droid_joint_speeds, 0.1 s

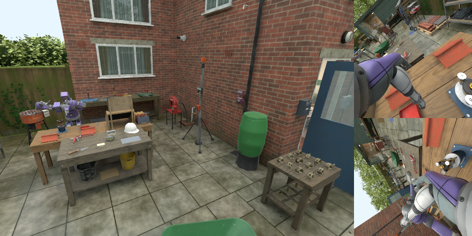R joints 93 101 -28 127 -34 31 -56, 432 -209 1275, 35 82 45, 62 16 -77, 96, tips 15 -12 123, 23 106 124, 6 106 125, -10 40 66. L joints 137 22 -74 91 69 -97 64, 578 24 1098, 0 0 -100, -100 0 0, 72, tips 15 12 123, 15 -106 124, 6 -44 74, -10 -40 66. Torso joints 336. Base. Camera 4046 599 2097, -86 39 -34, 41 91 1

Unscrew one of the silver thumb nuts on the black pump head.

[0.26, -0.19, -0.51, 0.11, 0.72, -0.86, 1.23, 0.00, 0.000, 0.000, 0.000, 0.000, 0.000, 0.000, 0.000, 0.000, 0.000, 0.000, 0.000, 0.000, -0.01, 0.00, 0.00, 0.01, 0.00, 0.00, 0.01, 0.25, 0.000, 0.000, 0.000, 0.000, 0.000, 0.000, 0.000, 0.000, 0.000, 0.000, 0.000, 0.000, 0.003, 0.000, 0.000, 0.00]
